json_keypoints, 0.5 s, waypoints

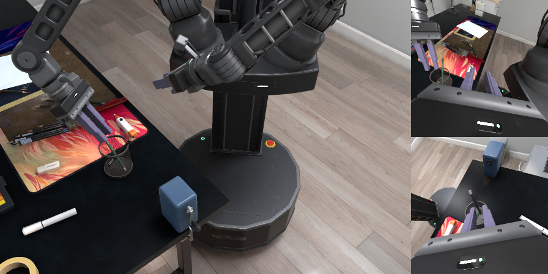R 436 -351 893, 9 54 -84, 99 -17 0, 19. L 317 -208 989, -46 -65 -60, -82 58 0, 28. Camera 1132 -9 1644, -69 -7 -72, -11 99 0
{"right": {"points": [424.7, -416.0, 993.6, 416.8, -347.7, 893.4, 455.0, -354.3, 893.4]}, "left": {"points": [372.1, -129.3, 1060.6, 297.2, -194.1, 988.7, 336.2, -221.6, 988.8]}}

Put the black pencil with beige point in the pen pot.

{"right": {"points": [391.1, -456.1, 1073.0, 383.1, -387.6, 972.9, 421.3, -394.2, 972.9]}, "left": {"points": [371.6, -129.3, 1060.8, 296.7, -194.1, 988.9, 335.7, -221.7, 989.0]}}
